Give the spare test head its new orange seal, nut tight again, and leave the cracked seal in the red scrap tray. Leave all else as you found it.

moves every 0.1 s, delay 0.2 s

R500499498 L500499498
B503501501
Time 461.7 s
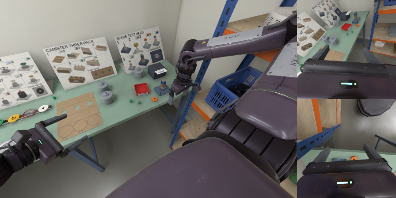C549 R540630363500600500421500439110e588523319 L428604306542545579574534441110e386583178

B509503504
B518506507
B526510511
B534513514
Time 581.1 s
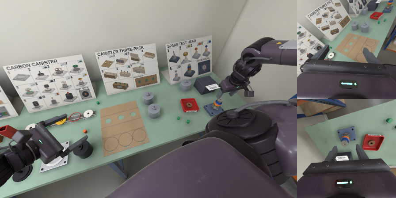C549 R602621360513598518403516483060e606519283 L427605306542545579574534441110e386584178

R495494492501493497500
R497497494
hold
R500499499
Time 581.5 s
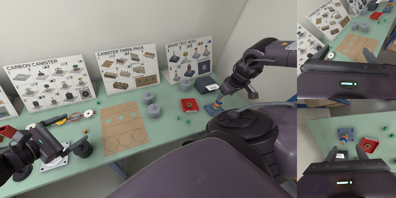C549 R600618356515597521407521470060e606517278 L427605307542545579574534441110e386584178

hold
hold
hold
hold
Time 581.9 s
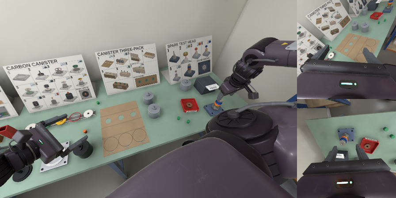C549 R600618356515597521407521470060e605517277 L427605307542545579574534441110e386584178

hold
hold
hold
hold
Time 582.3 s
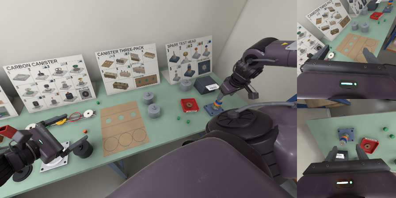C549 R600618356515597521407521471060e605517277 L427605307542545579574534441110e386584178

hold
hold
hold
hold
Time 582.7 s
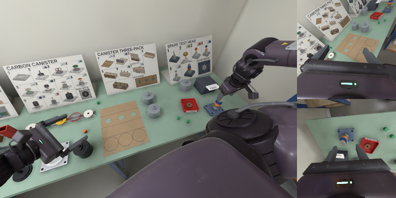C549 R600618356515597521407521471060e605517277 L427605306542545579574534441110e386584178

done
